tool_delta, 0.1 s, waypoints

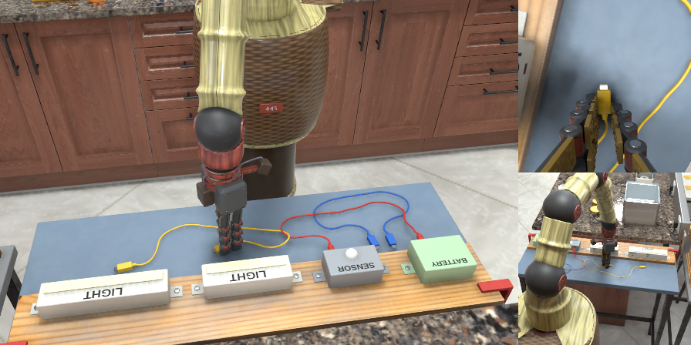R -65 757 678, 0 100 0, -49 0 87, 13. Base. Camera 777, 0 65 76, 100 0 0

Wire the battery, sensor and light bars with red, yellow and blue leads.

R497499470500500499487 B500500500
